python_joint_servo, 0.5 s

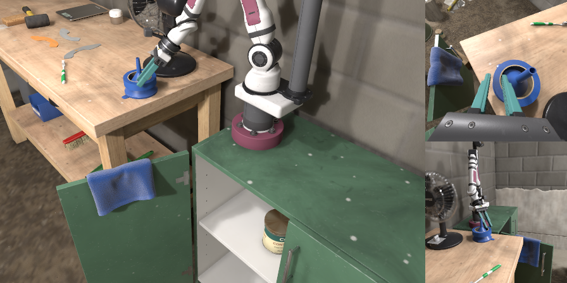R joints 72 16 138 -64 -29 -133, 214 -338 946, 54 -36 -76, -56 -83 0, 25. Camera 816 633 1540, -55 -57 -60, -73 69 1
arm.servo_j([1.249, 0.286, 2.405, -1.116, -0.502, -2.326])
arm.gripper.move(0.025)

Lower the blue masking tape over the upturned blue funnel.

arm.servo_j([1.241, 0.114, 2.401, -1.512, -0.472, -1.907])
arm.gripper.move(0.029)
